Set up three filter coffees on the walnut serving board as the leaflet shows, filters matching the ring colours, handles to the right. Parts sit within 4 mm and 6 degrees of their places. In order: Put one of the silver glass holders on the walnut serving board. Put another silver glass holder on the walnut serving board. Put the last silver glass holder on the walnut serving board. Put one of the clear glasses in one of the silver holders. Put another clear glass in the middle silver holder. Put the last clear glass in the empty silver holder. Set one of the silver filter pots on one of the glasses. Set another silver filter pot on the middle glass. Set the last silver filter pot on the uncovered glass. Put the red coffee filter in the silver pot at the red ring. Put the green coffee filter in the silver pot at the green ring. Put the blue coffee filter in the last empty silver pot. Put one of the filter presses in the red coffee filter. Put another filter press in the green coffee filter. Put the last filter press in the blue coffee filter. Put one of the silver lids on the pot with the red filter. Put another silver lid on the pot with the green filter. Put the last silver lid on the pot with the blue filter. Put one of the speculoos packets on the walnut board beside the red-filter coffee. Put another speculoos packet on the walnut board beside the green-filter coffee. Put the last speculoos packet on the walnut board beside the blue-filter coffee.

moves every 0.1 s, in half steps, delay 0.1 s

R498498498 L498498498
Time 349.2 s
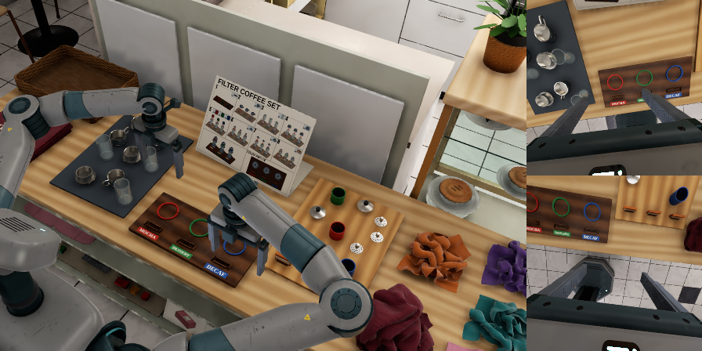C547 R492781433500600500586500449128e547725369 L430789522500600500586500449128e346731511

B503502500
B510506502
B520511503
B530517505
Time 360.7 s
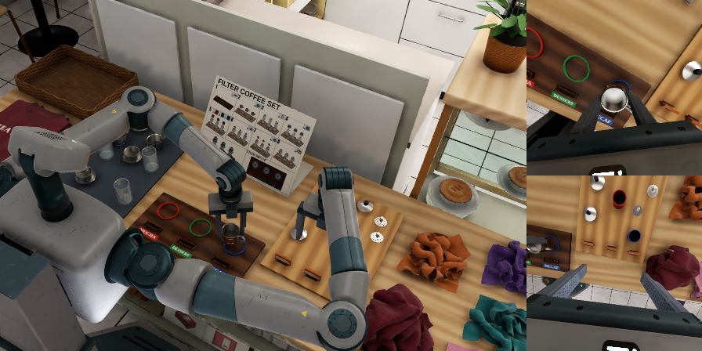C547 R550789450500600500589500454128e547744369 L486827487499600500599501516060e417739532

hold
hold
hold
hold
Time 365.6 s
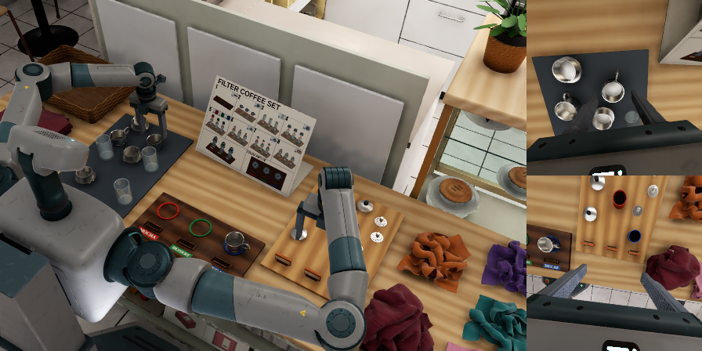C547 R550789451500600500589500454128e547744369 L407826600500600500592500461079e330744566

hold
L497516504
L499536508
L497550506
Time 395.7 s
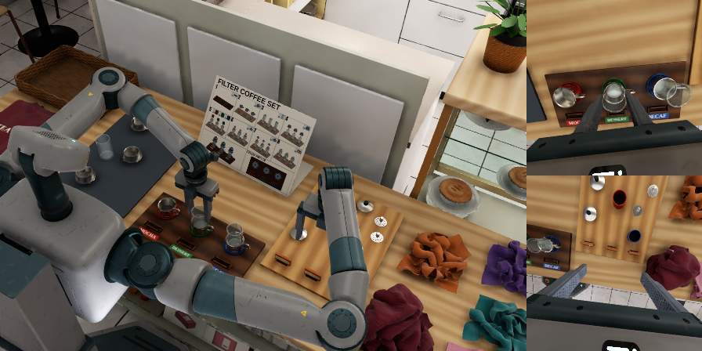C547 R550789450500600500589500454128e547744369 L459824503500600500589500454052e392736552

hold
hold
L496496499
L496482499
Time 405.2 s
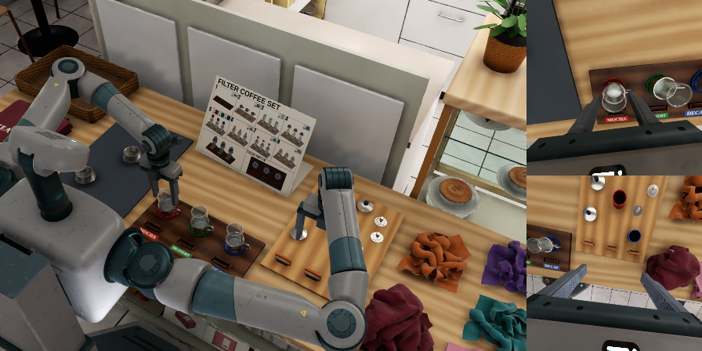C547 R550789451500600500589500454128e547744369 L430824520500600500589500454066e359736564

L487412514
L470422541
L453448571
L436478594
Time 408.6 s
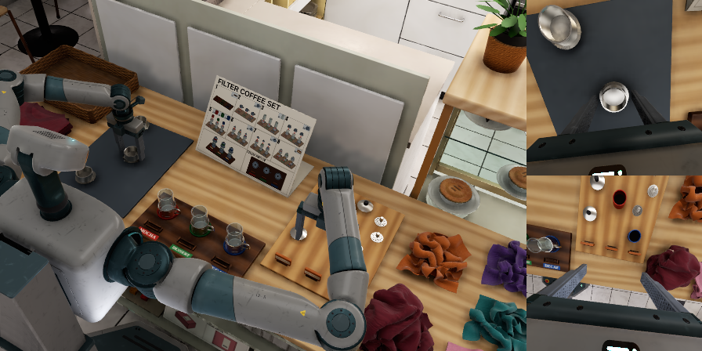C547 R550789450500600500589500454128e547744369 L388838585500600500589500454080e309747562

hold
hold
L500490498
L503474494500500500496
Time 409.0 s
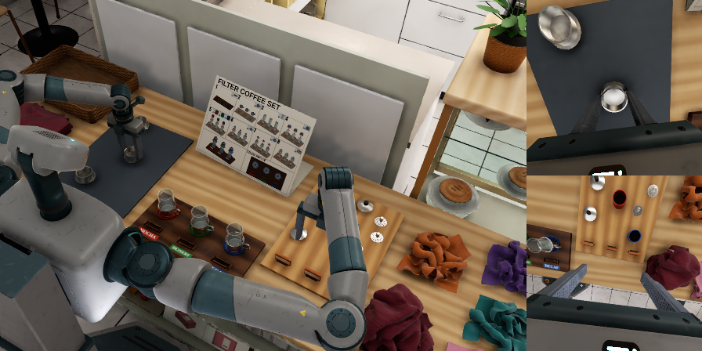C547 R550789451500600500589500454128e547744369 L388838585500600500589500454058e309747562

L516456480
L538440458e527466507
Re501500504 L560434436e545462510
L577438422e561466513
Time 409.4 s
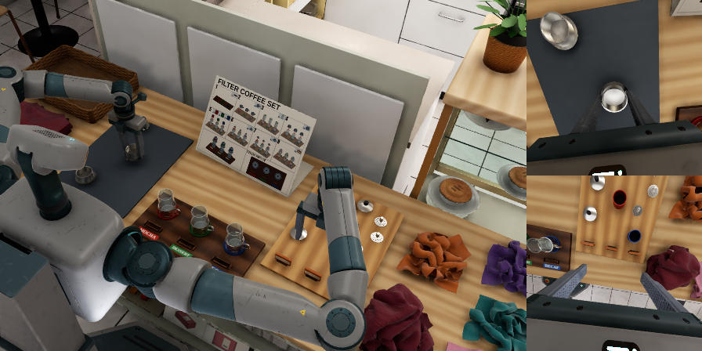C547 R549789451500600500589500454128e547744368 L393830580500600500589500454058e310744562

L582446415e571474513
L587450412e583468511
L587456410
L588460408
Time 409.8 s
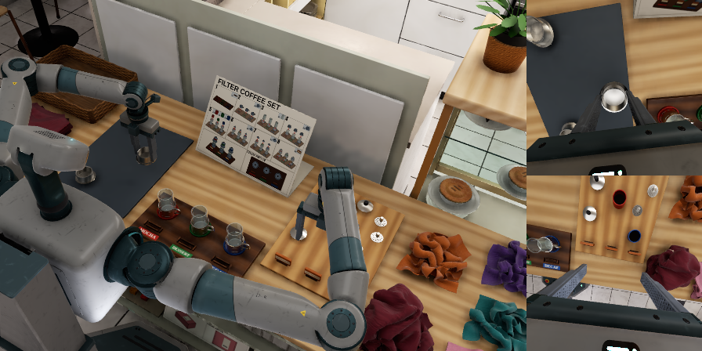C547 R550789451500600500589500454128e547744369 L408821565500600500589500454058e322738564

L590462408
L590466408
L590468408e607476495
L588470406
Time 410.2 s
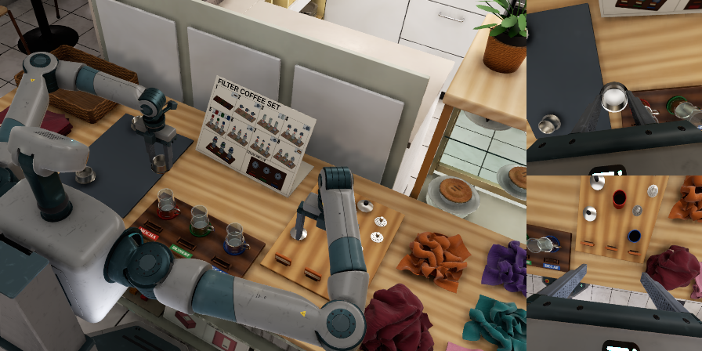C547 R550789451500600500589500454128e547745369 L425814549500600500589500454058e340733565

L590470406
L590472406
L590474406
L590476406e616482464
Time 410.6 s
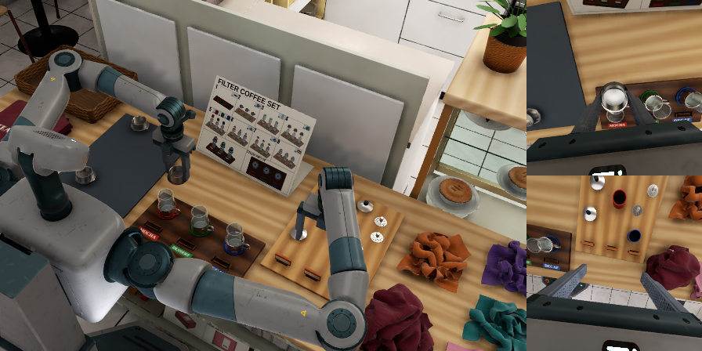C547 R550789450500600500589500454128e547744369 L441809533499600500589501454058e360729563

L590480406e615482458
L590480406
L592484407
L592486407
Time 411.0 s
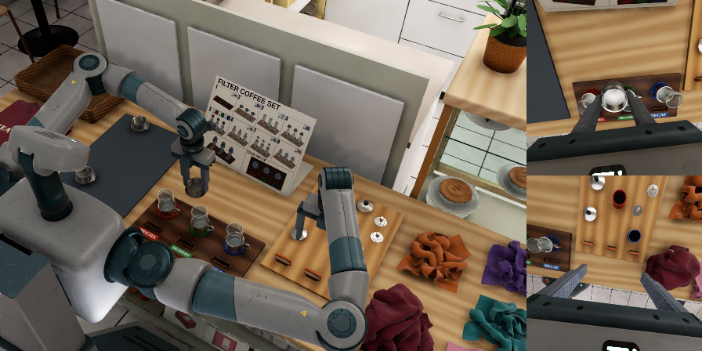C547 R550789450500600500589500454128e547744369 L458806516499600500589501454058e381726555

L592490405
L590494404
L590500406e601504425
L587510410e595508422
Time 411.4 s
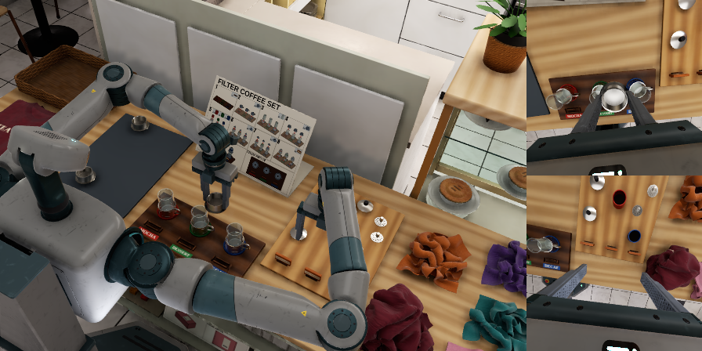C547 R550789450500600500589500454128e547744369 L475805499499600500589501454058e401726544

L572520426
L548528448
L523526472
hold
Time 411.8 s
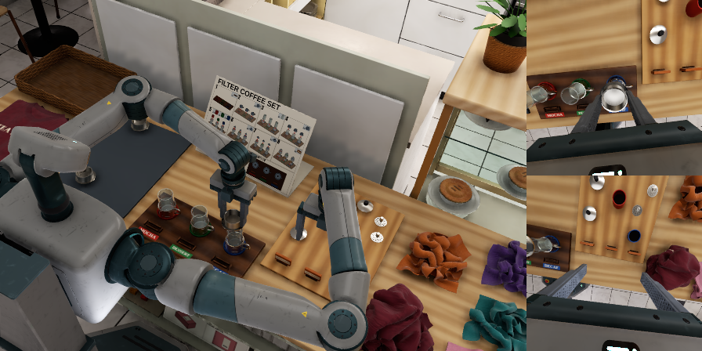C547 R550789450500600500589500454128e547744369 L487809487499600500589501454058e415728532

L500504498
hold
hold
hold
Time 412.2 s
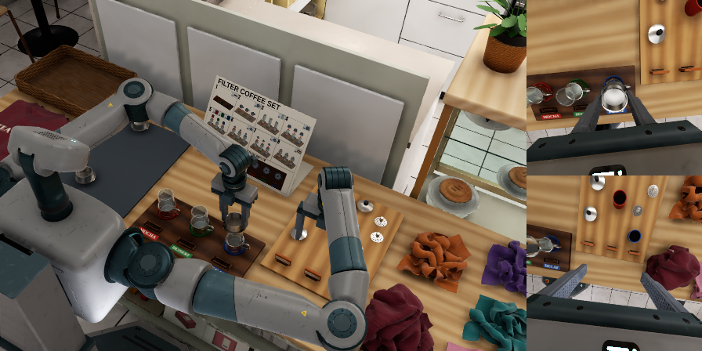C547 R550789451500600500589500454128e547744369 L488810486500600500589500454058e417730531

L496506499
L496514499
L496520499
L498518500
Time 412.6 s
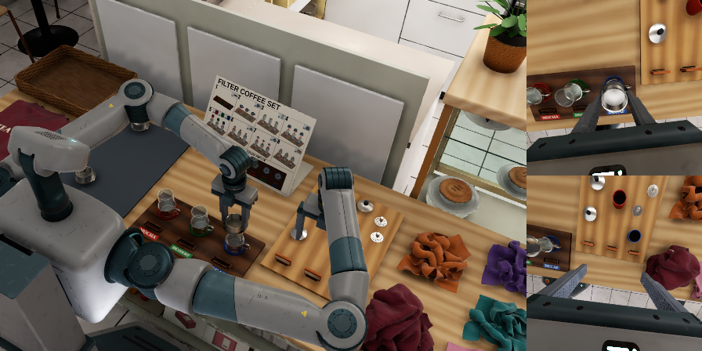C547 R550789450500600500589500454128e547744369 L488812486500600500589500454058e417730531

L498516500
L498512500
hold
L498504500500500498515
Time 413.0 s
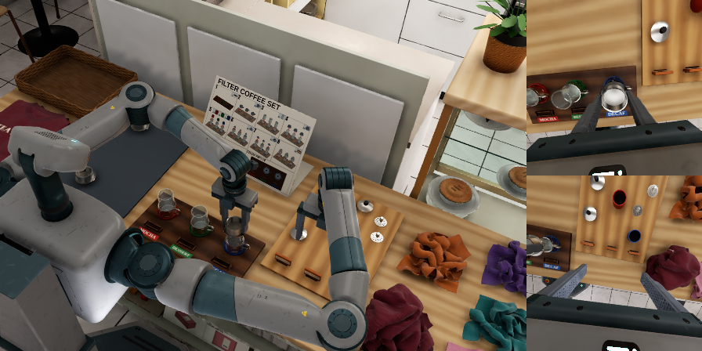C547 R550789450500600500589500454128e547744369 L488815486500600500589500454058e417733531

hold
L496500499
hold
L496496499
L498482500
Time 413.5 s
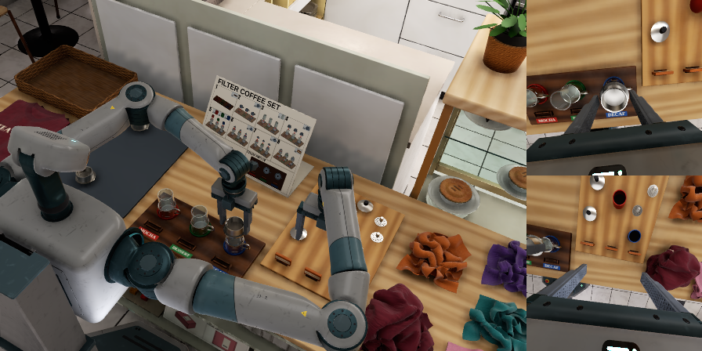C547 R550789450500600500589500454128e547744369 L488816486501600500589499454073e417733532

L496462499
L487432504
L469412513
L438422529e449450536
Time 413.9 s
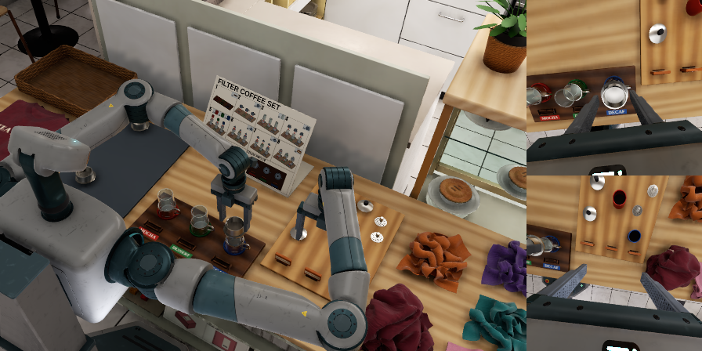C547 R550789450500600500589500454128e547744369 L488810487501600500589499454073e416730532

L411444545e428454552
L391472554500500502500e411472565
L384488558500500502508
L382500560
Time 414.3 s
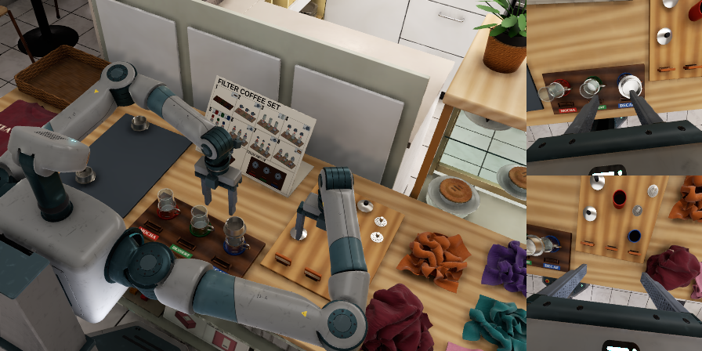C547 R550789450500600500589500454128e547744369 L474799493501600500589499454073e403721541

L382504560
L380510558
L380514558
L382518558e386508547
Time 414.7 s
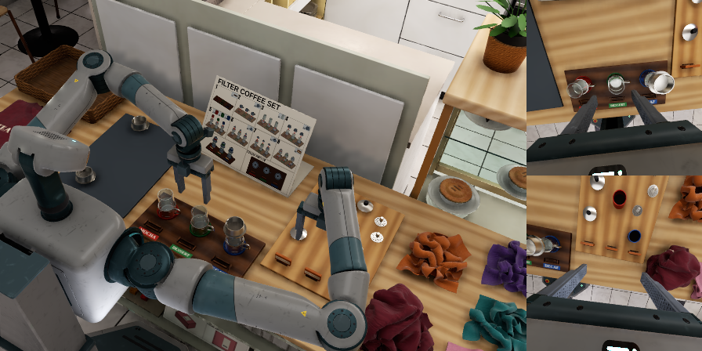C547 R550789450500600500589500454128e547744369 L454799504501600500589499454081e384721553

L382520558
L382520558
L382522558
L384524558
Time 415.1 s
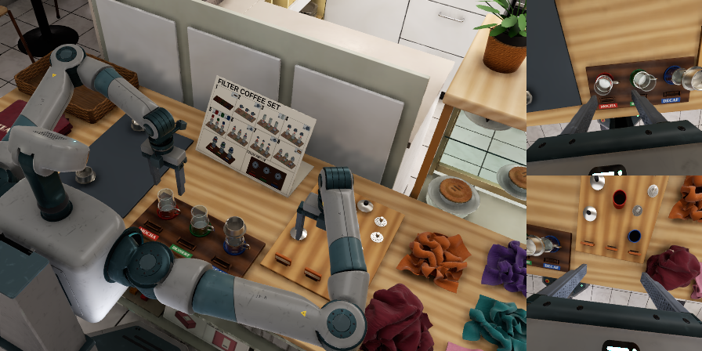C547 R550789450500600500589500454128e547744369 L433803515501600500589499454081e362723561

L384526558
L384526558
L384526558e362524500
L384528556
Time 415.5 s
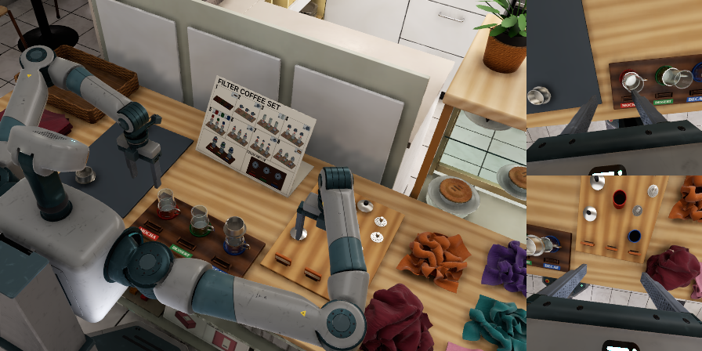C547 R550789451500600500589500454128e547744369 L413808526501600500589499454081e337728564

L386528557
L386530557
L386532557
L386534557
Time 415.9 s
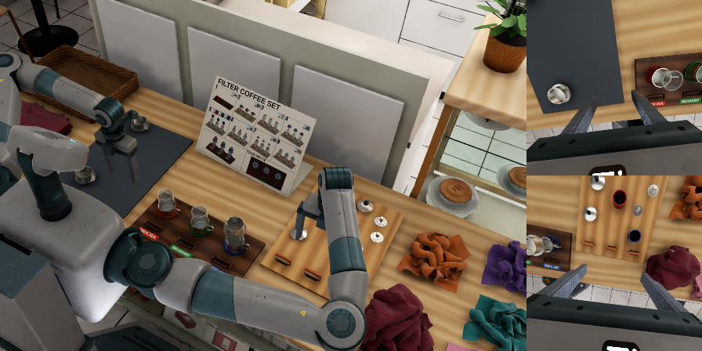C547 R550789450500600500589500454128e547744369 L392813536501600500589499454081e312733562

L386534557e373532451
L386536557e380528444
L388538557e391526440
L391542554e401528438
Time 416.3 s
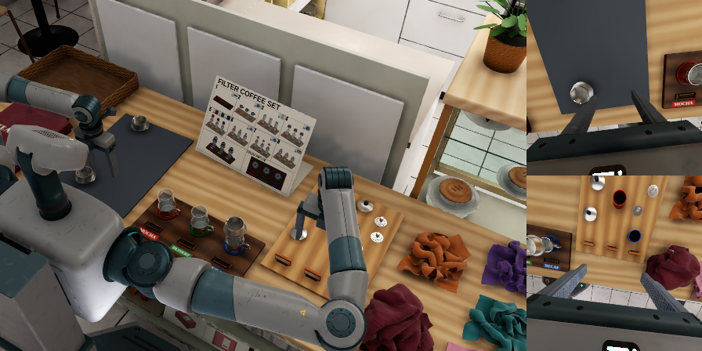C547 R550789451500600500589500454128e547744368 L372819547501600500589499454081e288740553

Re501500504 L399542551e415528442
L422538539
L446530527
L471520513
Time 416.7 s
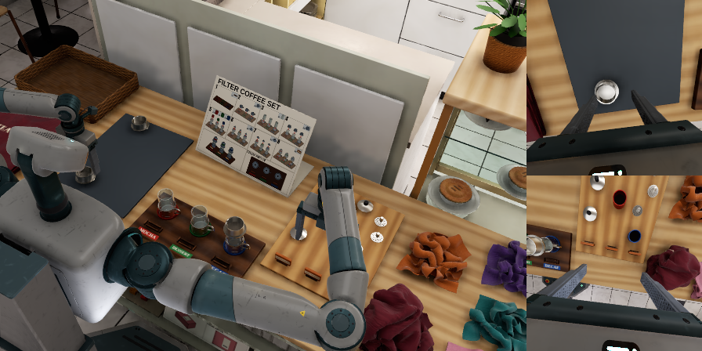C547 R549789451500600500589500454128e547744369 L355827556501600500589499454081e271745542

hold
hold
hold
hold
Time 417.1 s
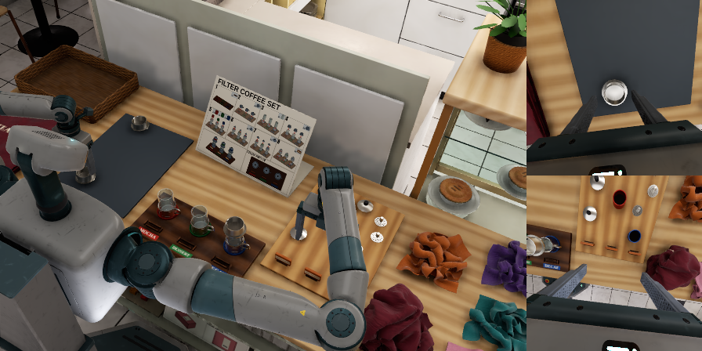C547 R550789451500600500589500454128e547744369 L351830558500600500589500454081e269746540

hold
hold
L500498498
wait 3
L500514498
L500528498
L500540498
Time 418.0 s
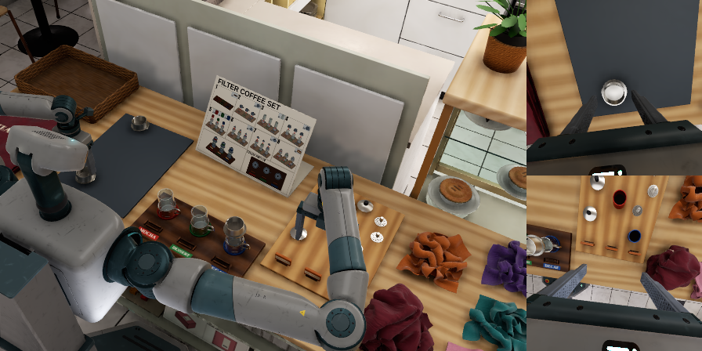C547 R549789451500600500589500454128e547744369 L351830557500600500589500454081e269746540

L498540498
L498530498
L498516498
L498506498
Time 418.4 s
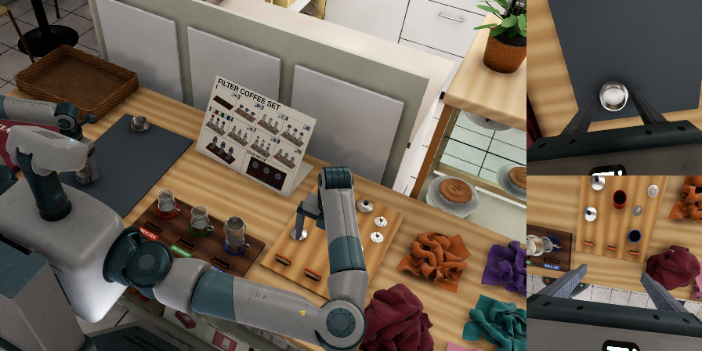C547 R549789451500600500589500454128e547744369 L352837557500600500589500454081e271748541

hold
hold
L498498500500500500474
hold
